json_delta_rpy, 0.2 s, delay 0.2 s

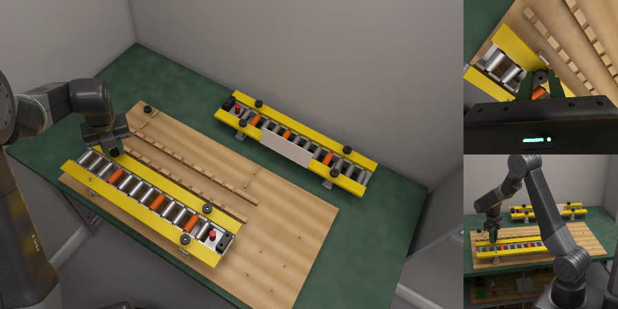R 550 -148 89, 0 0 -100, 7 -100 0, 25. Base. Camera -32 -258 905, 51 -21 -84, -28 -96 6

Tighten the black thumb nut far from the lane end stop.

{"arm": {"position": {"x": 0.2, "y": 0.1, "z": 0.7}, "rotation": {"roll": 0.0, "pitch": 0.1, "yaw": 2.9}, "grip": 0.36}}
